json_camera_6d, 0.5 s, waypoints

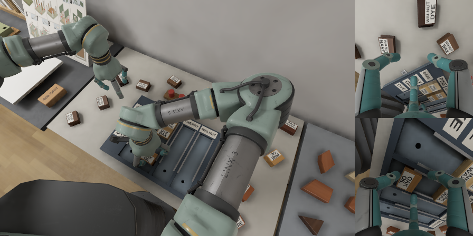R -96 121 634, 1 47 88, 54 -75 39, 67, tips 0 -41 146, 36 20 146, -37 21 146. L -236 -119 707, 1 46 89, 54 -75 38, 67, tips 0 41 147, 36 -20 146, -36 -21 147. Base. Camera 655, -2 -47 -88
{"right": {"position": [-0.096, 0.121, 0.634], "rotation": [-0.844, -0.468, 0.261, 0.536, -0.748, 0.391], "gripper": 0.067, "thumb": [0.000, -0.041, 0.146], "index": [0.036, 0.020, 0.146], "middle": [-0.037, 0.021, 0.146]}, "left": {"position": [-0.236, -0.119, 0.707], "rotation": [-0.840, -0.476, 0.262, 0.543, -0.747, 0.384], "gripper": 0.067, "thumb": [0.000, 0.041, 0.147], "index": [0.036, -0.020, 0.146], "middle": [-0.036, -0.021, 0.147]}, "base": [0.000, 0.000, 0.000]}

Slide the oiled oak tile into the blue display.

{"right": {"position": [-0.062, 0.070, 0.660], "rotation": [-0.870, -0.429, 0.242, 0.492, -0.772, 0.402], "gripper": 0.067, "thumb": [0.000, -0.041, 0.146], "index": [0.037, 0.020, 0.146], "middle": [-0.036, 0.021, 0.146]}, "left": {"position": [-0.236, -0.119, 0.707], "rotation": [-0.840, -0.476, 0.262, 0.543, -0.747, 0.384], "gripper": 0.067, "thumb": [0.000, 0.041, 0.147], "index": [0.035, -0.021, 0.147], "middle": [-0.036, -0.020, 0.147]}, "base": [0.000, 0.000, 0.000]}
